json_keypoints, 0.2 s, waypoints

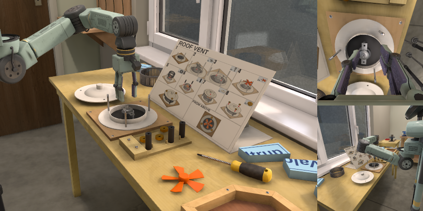R 595 -251 126, 0 0 -100, -100 -8 0, 47. Base. Camera 134 -1264 568, 46 79 -40, 86 -50 1
{"arm": {"points": [594.8, -251.0, 245.9, 628.7, -248.0, 126.1, 561.9, -253.3, 125.8]}, "base": [0.0, 0.0, 0.000]}

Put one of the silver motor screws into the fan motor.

{"arm": {"points": [573.5, -295.1, 236.1, 606.8, -289.5, 116.2, 540.6, -300.1, 116.0]}, "base": [-0.1, 0.1, 0.000]}
